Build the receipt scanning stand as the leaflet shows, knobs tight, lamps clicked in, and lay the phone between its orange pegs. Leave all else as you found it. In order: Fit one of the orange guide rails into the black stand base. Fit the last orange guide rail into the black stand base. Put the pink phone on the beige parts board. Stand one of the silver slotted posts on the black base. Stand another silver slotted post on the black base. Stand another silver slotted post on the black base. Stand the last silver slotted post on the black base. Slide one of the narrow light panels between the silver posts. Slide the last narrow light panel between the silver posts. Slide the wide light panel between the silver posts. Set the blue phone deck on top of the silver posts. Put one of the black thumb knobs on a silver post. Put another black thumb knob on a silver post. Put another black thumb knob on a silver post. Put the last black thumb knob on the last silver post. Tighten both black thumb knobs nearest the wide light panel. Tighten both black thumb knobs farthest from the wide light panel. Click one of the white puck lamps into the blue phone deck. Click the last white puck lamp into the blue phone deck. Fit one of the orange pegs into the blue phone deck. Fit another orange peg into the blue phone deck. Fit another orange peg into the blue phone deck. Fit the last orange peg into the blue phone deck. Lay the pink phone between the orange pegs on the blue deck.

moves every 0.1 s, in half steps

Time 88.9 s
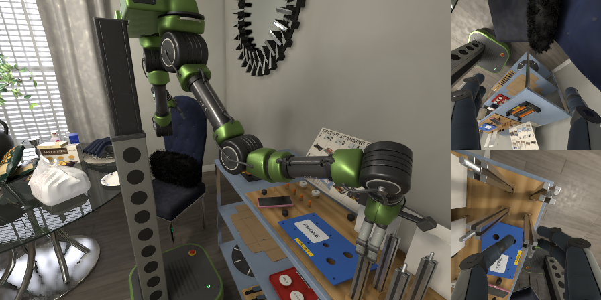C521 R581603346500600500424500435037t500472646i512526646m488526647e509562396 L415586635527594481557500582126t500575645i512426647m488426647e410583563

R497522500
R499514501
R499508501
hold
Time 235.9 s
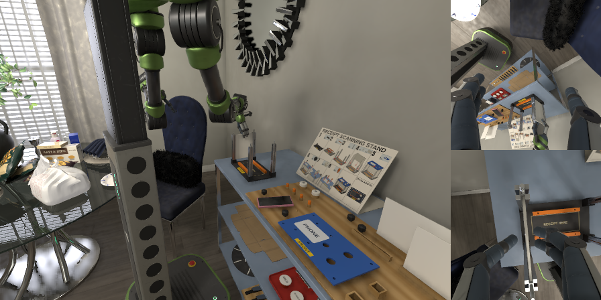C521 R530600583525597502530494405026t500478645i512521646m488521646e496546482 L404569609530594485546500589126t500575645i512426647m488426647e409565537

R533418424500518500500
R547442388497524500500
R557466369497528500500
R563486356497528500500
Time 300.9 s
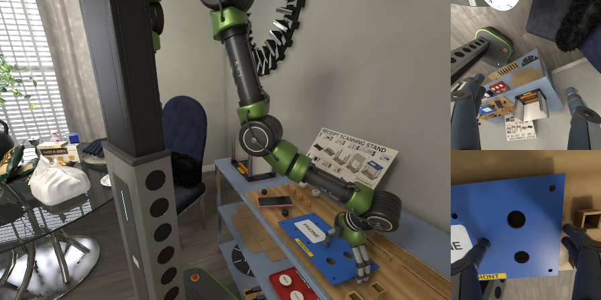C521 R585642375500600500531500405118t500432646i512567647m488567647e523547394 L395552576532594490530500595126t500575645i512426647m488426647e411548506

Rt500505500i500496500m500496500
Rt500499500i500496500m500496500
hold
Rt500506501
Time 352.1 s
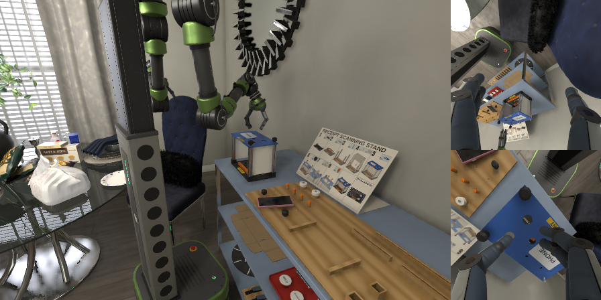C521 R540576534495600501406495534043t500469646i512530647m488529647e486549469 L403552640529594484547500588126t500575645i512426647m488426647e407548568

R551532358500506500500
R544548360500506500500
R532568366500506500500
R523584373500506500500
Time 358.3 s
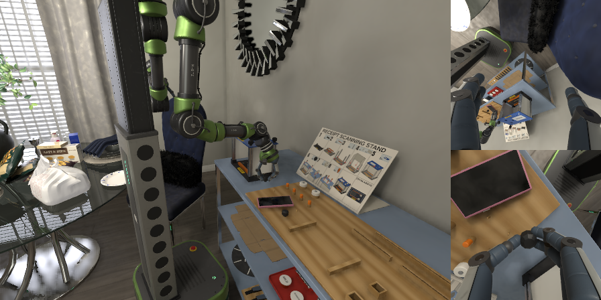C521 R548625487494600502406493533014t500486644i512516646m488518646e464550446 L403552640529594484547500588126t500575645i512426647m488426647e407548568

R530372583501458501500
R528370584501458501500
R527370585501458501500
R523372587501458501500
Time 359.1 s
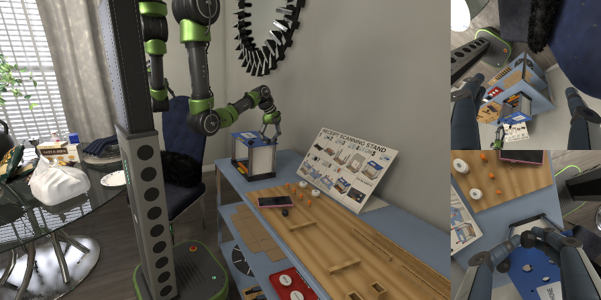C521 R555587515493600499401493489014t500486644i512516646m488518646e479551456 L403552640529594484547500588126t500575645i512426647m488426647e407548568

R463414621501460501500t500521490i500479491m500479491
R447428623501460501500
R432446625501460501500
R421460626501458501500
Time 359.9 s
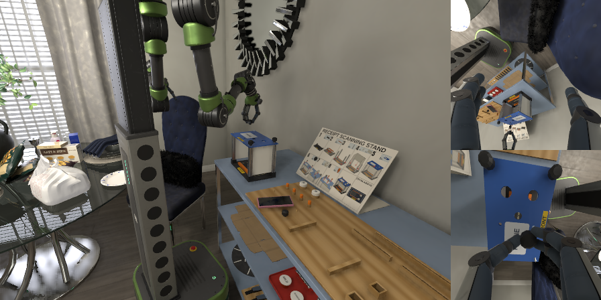C521 R534572554494600496415493448014t500485644i512516646m488518646e487548475 L403552640529594484547500588126t500575645i512426647m488426647e407548568

R398498618501460501500
R400502612501460501500
R415518596503466500500
R433538574503474500500
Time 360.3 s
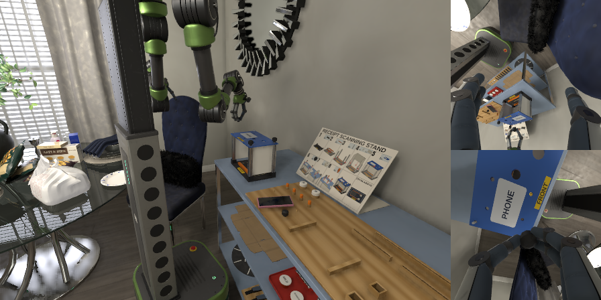C521 R519573571495600495428493431014t500485644i512516646m488518646e486545484 L403552640529594484547500588126t500575645i512426647m488426647e407548568

R458550545503484500500
R477552522
R492540506
R496530499
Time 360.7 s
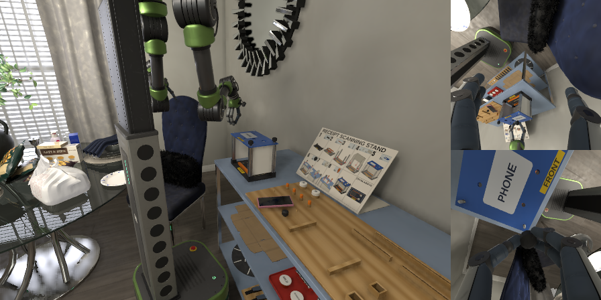C521 R514580578495600495433493426014t500485644i512516646m488518646e485545486 L403552640529594484547500588126t500575645i512426647m488426647e407548568

R497520497
R497512497
R500506497
hold
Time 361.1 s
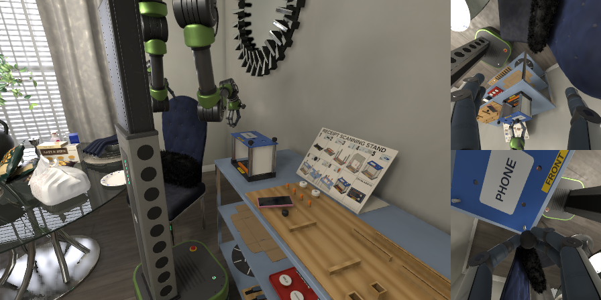C521 R514583578495600495433493426014t500485644i512516646m488518646e484545485 L403552640529594484547500588126t500575645i512426647m488426647e407548568

hold
hold
hold
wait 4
R500510500497500503500
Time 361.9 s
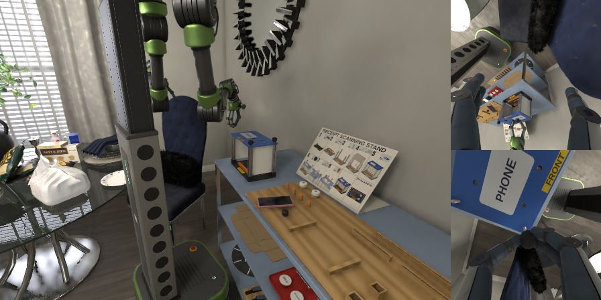C521 R514583578495600495433493426014t500485644i512516646m488518646e484545485 L403552640529594484547500588126t500575645i512426647m488426647e407548568

R501522501495500506500t500520491
R503528503
R503528500
R501522499
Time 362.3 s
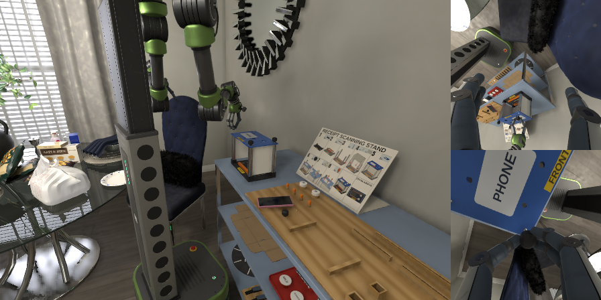C521 R514587578493599493433490426014t500485644i512516646m488517646e485545487 L403552640529594484547500588126t500575645i512426647m488426647e407548568

R500518497
R500514497
R498514496
R500512497
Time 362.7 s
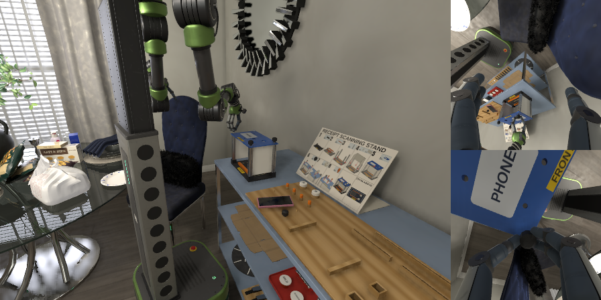C521 R514590578493599493433490426014t500485644i512516646m488517646e485545486 L403552640529594484547500588126t500575645i512426647m488426647e407548568

R500512497
R500512497
R500510497
hold
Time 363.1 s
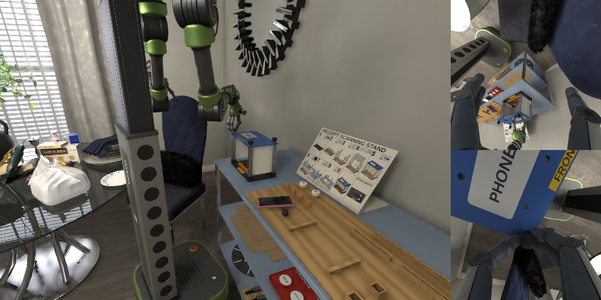C521 R514592578493599493433490426014t500485644i512516646m488517646e485545486 L403552640529594484547500588126t500575645i512426647m488426647e407548568

hold
hold
R498500496500514500500
R500500494500536500500
R500500494500572500500
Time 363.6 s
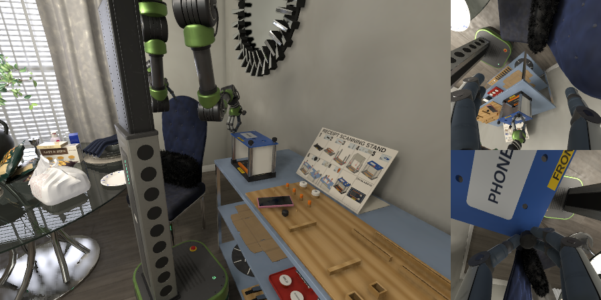C521 R514592578492599493429490430014t500485644i512516646m488517646e485545486 L403552640529594484547500588126t500575645i512426647m488426647e407548568

R501500493500608500500
R501500493500634500500
R501500493499648499500
R500500492499648499500
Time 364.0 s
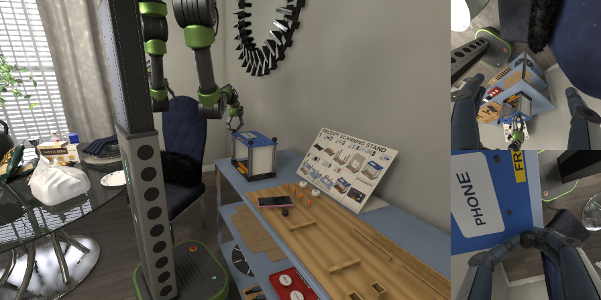C521 R514592578489599498404489475014t500485644i512516646m488517646e485543491 L403552640529594484547500588126t500575645i512426647m488426647e407548568

R500500492499636499500
R498500493499598499500
R500500494
hold
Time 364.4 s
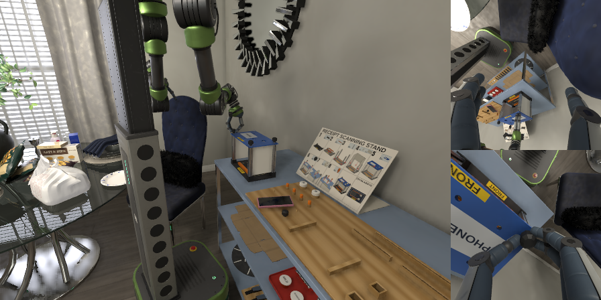C521 R514592577491599505410490542014t500485644i512516646m488517646e486540497 L403552640529594484547500588126t500575645i512426647m488426647e407548568

hold
hold
hold
Rt500516494i500484493m500484493
Rt500505498i500494498m500494498
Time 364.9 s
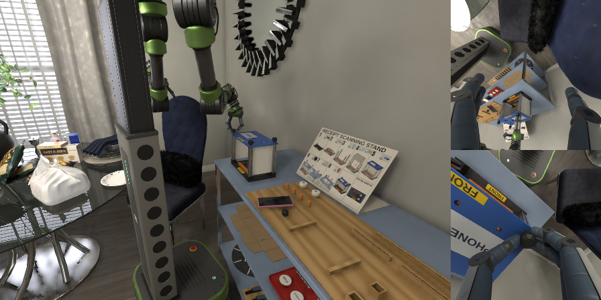C521 R514592577491600505412490546016t500484645i512516646m488518646e486540498 L403552640529594484547500588126t500575645i512426647m488426647e407548568

Rt500499500i500501500m500501500
Rt500498500i500502500m500502500
Rt500497500i500503500m500503500
Rt500496500i500504500m500504500
Rt500488500i500512500m500512500
Ri500513500m500513500
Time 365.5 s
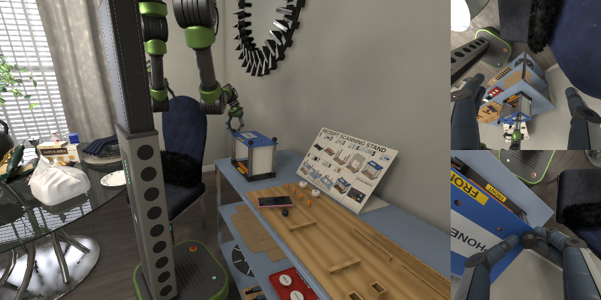C521 R514592577491599505411490545029t500477645i512523646m488524646e486540498 L403552640529594484547500588126t500575645i512426647m488426647e407548568

Ri500508500m500506500
Ri500502500
Rt500498500m500498500
Rt500499501
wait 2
R501466496500502500500
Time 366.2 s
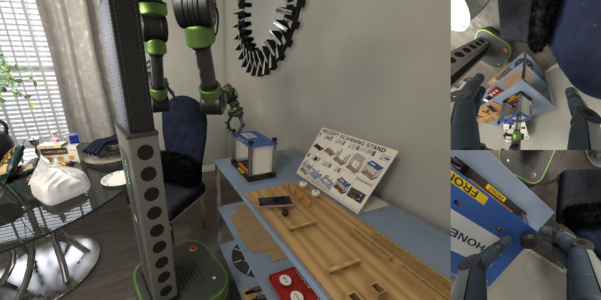C521 R514592577491599505411490545044t500469646i512530646m488530646e486540497 L403552640529594484547500588126t500575645i512426647m488426647e407548568

R505436489
R526416467506504497500
R548422438511508494500
R566446406512512493500
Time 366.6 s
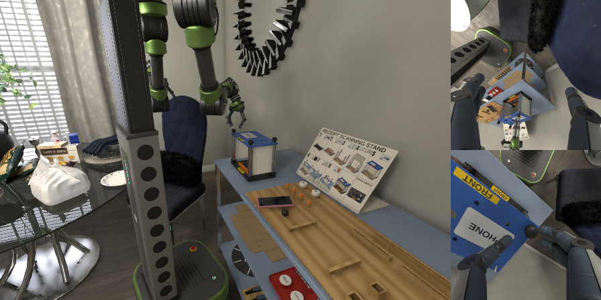C521 R517582574492599507412490547044t500469646i512530646m488530646e486541495 L403552640529594484547500588126t500575645i512426647m488426647e407548568

R574470383510516493500
R575488370507520493500
R576496366503522494500
R578498367501524496500
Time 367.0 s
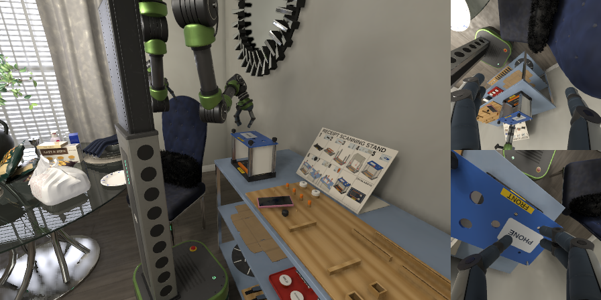C521 R529579556497599513417490554044t500469646i512530646m488530646e487546481 L403552640529594484547500588126t500575645i512426647m488426647e407548568

R579498369500524497500
R581500370499526499500
R581500370496528499500
R581500370494530500500
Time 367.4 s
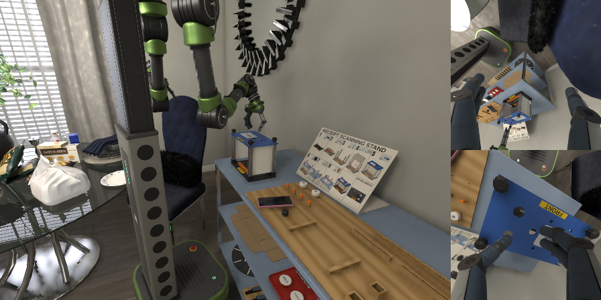C521 R542579536499599513425491565044t500469646i512530646m488530646e486549470 L403552640529594484547500588126t500575645i512426647m488426647e407548568

R581502370493530502500
R578506367493532504500
R574512366493532507500
R568520363492534509500
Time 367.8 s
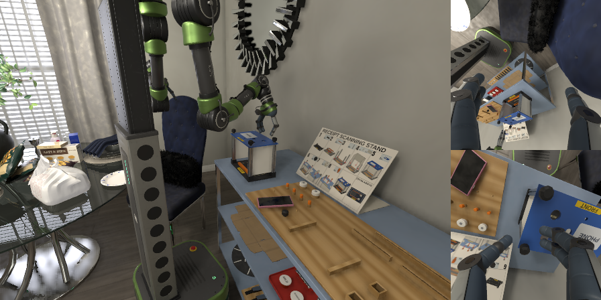C521 R554579516499599510437491577044t500469646i512530646m488530646e487550465 L403552640529594484547500588126t500575645i512426647m488426647e407548568

R561528362493534510500
R551540361495532506500
R541548360496530504500
R528560362497528500500
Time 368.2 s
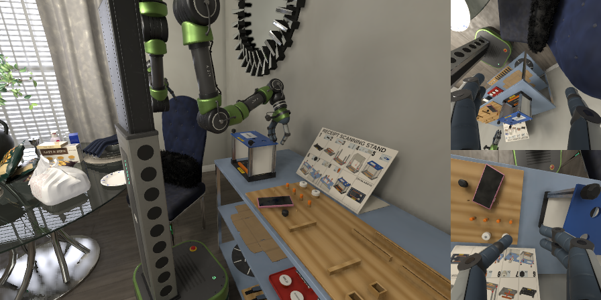C521 R563585495496600508451491587044t500469646i512530646m488530646e487550461 L403552640529594484547500588126t500575645i512426647m488426647e407548568

R518568364497526500500
R508576368499526499500
R500584371499526499500
R492590377499526499500
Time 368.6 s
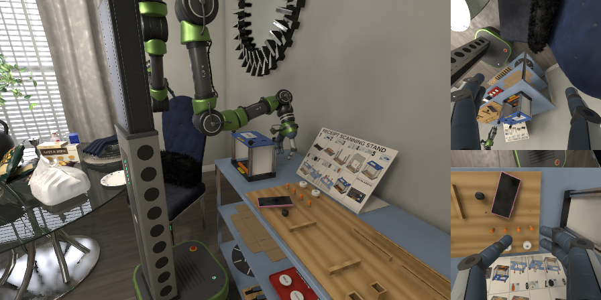C521 R565596475496600508464491593044t500469646i512530646m488530646e482551456 L403552640529594484547500588126t500575645i512426647m488426647e407548568

R483594380499526499500
R479596382497526497500
R478598383497526497500
R476598385497526497500
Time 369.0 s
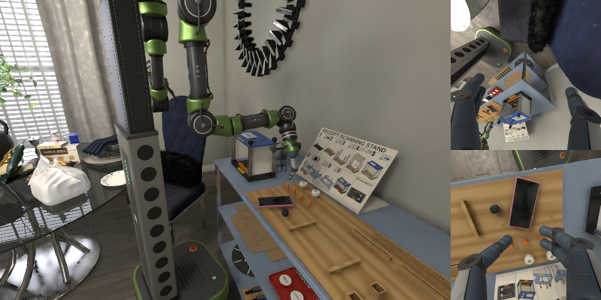C521 R563610457498600508477492597044t500469646i512530646m488530646e476551454 L403552640529594484547500588126t500575645i512426647m488426647e407548568

R477596388499526499500
R478588397497524500500
R482578411497520500500
R487564438497514500500
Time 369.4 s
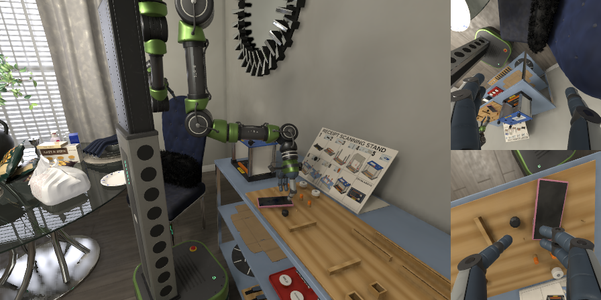C521 R560624441499600508490492599044t500469646i512530646m488530646e474551454 L403552640529594484547500588126t500575645i512426647m488426647e407548568

R492554462
R495540482499504499500
R497530492
R498520496
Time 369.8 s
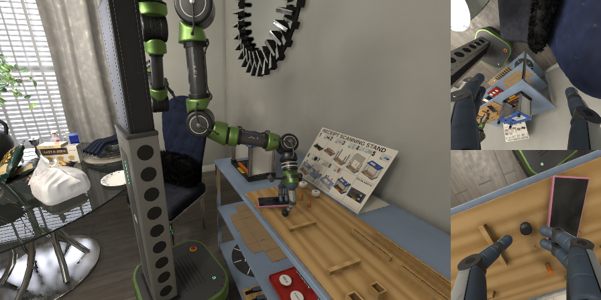C521 R559632436499600507494493600044t500469646i512530646m488530646e476551454 L403552640529594484547500588126t500575645i512426647m488426647e407548568

hold
R500506497
hold
hold
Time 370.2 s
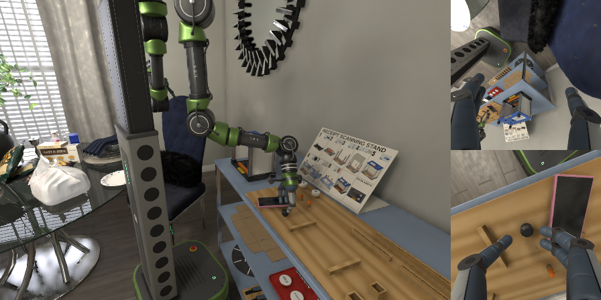C521 R559633436499600507494493600044t500469646i512530646m488530646e476551454 L403552640529594484547500588126t500575645i512426647m488426647e407548568

hold
R499500499
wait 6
R500500500
hold
hold
R499500499
hold
hold
R500514500
R500528500
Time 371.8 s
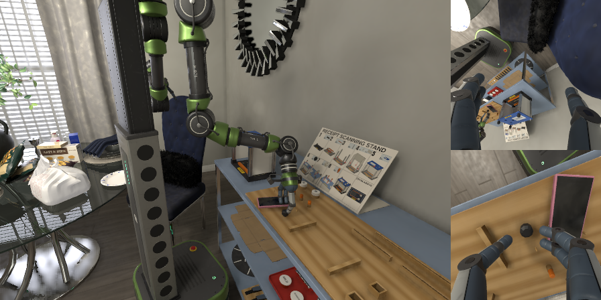C521 R559634436499600507494493600044t500469646i512530646m488530646e476551454 L403552640529594484547500588126t500575645i512426647m488426647e407548568

R500538500
R500540500
R499534499
R499526499
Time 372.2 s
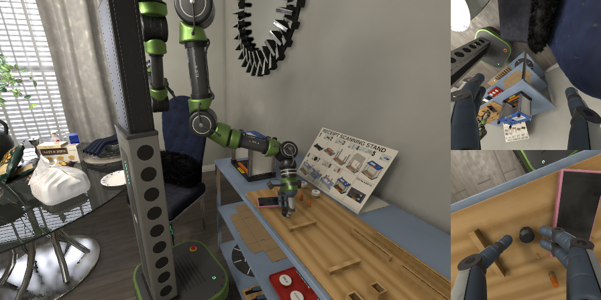C521 R559640437499600507494493600044t500469646i512530646m488530646e478551454 L403552640529594484547500588126t500575645i512426647m488426647e407548568

R499518499
R499512499
hold
hold
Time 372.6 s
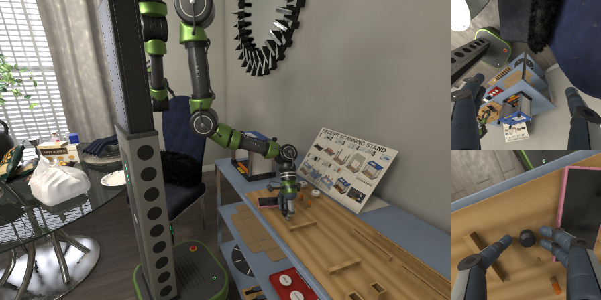C521 R559642437499600507494493600044t500469646i512530646m488530646e479551454 L403552640529594484547500588126t500575645i512426647m488426647e407548568

hold
hold
Rt500505500i500495500m500496501
hold
Rt500506500i500495500m500496500
